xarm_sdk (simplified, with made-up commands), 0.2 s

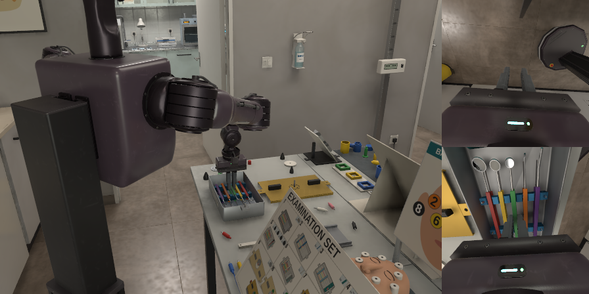R 548 -9 42, 1 1 -100, -73 68 0, 8. L 458 346 163, 0 1 -100, -70 -71 -1, 24. Base. Camera -484 -684 709, 76 53 -38, 56 -83 -3
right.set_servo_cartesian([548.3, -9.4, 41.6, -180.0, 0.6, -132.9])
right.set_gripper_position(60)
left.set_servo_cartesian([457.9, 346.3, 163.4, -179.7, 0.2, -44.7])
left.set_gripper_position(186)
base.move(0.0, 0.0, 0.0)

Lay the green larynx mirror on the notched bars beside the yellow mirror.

right.set_servo_cartesian([548.5, -10.2, 36.3, -180.3, 0.8, -133.0])
right.set_gripper_position(0)
